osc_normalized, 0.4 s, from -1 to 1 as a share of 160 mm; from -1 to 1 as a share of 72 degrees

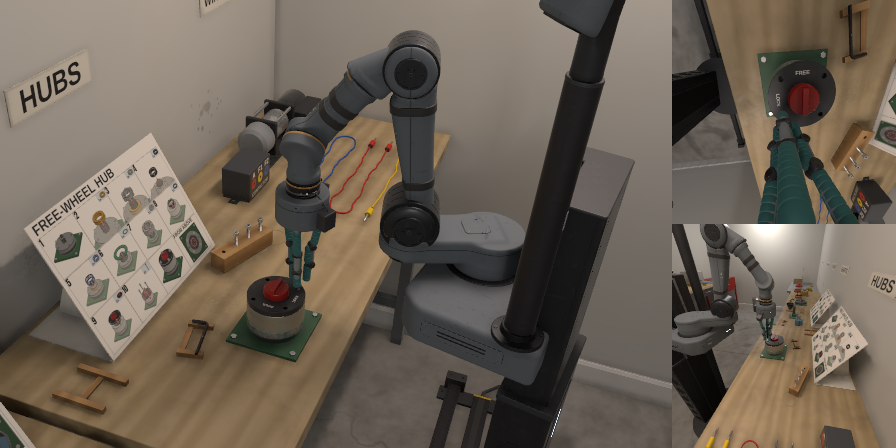R 377 162 124, 0 -1 -100, 66 75 0, 16. Base. Camera -206 1168 1013, 38 -75 -55, -87 -49 7

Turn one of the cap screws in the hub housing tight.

[0.004, 0.002, -0.097, -0.002, 0.000, 0.207, 0.75, 0.000, 0.000, 0.000]
